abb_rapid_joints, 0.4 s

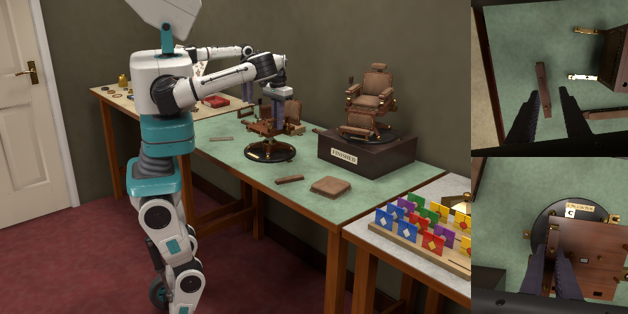R joints 105 6 -106 78 -72 80 44, 481 13 140, 1 0 -100, -41 91 0, 15. L joints 82 67 -81 61 86 -89 22, 482 576 88, 0 0 -100, 49 -87 0, 33. Torso joints 392. Base. Camera -2 -1633 753, 17 90 -40, 98 -20 -4
T_ROB_R: MoveAbsJ [105.3,6.2,-105.6,77.9,-72.3,80.0,43.6], vmax, fine, tool0;
T_ROB_R: g_MoveTo 14.9;
T_ROB_L: MoveAbsJ [81.7,67.4,-81.0,60.8,86.3,-89.4,22.5], vmax, fine, tool0;
T_ROB_L: g_MoveTo 32.9;
Set_torso [392.4];
Set_base [0.0,0.0,0.0];

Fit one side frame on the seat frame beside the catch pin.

T_ROB_R: MoveAbsJ [104.9,6.2,-105.8,78.0,-72.6,79.6,43.7], vmax, fine, tool0;
T_ROB_R: g_MoveTo 0.1;
T_ROB_L: MoveAbsJ [81.7,67.3,-81.0,60.7,86.3,-89.4,22.4], vmax, fine, tool0;
